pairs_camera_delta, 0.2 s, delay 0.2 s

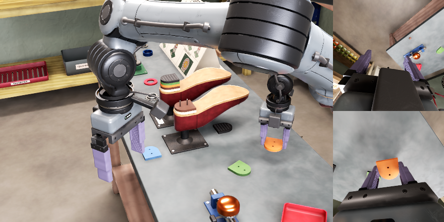R 326 93 1355, 4 86 52, 93 16 -34, 54. L -87 95 876, 4 86 51, 54 -45 71, 94. Base. Camera 866, -4 -86 -51

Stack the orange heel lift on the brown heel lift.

R: position x=-87 y=-72 z=+6 rotation rx=+0.8 ry=+18.0 rz=+10.8 grip=-6 | L: position x=+0 y=+0 z=+0 | base forward=+0 left=+0 turn_left=+0.0
